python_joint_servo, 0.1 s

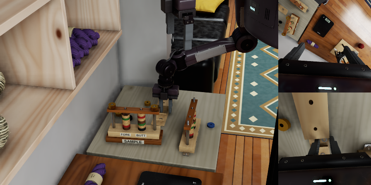R joints -13 4 17 88 -31 -74 -43, 353 -320 19, 0 1 -100, -85 53 0, 28. L joints 148 21 -133 89 -78 52 142, 504 174 586, 0 0 -100, 0 100 0, 110. Torso joints 930. Base. Camera 902 1121 1014, -25 -83 -50, -95 31 -4
right.servo_j([-0.227, 0.077, 0.295, 1.530, -0.546, -1.293, -0.755])
right.gripper.move(0.028)
left.servo_j([2.576, 0.375, -2.330, 1.550, -1.359, 0.907, 2.477])
left.gripper.move(0.110)
torso.move(0.930)
base.move(0.000, 0.000, 0.000)

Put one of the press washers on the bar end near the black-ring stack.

right.servo_j([-0.221, 0.089, 0.280, 1.507, -0.534, -1.273, -0.753])
left.servo_j([2.574, 0.373, -2.330, 1.548, -1.358, 0.907, 2.476])
